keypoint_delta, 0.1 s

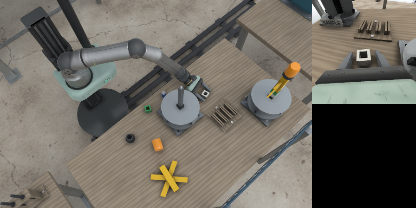R 208 1461 674, 74 45 -50, -56 0 -83, 66. Base. Camera 2178, -6 92 39, 100 7 0

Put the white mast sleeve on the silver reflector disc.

R500500500478500467522500533
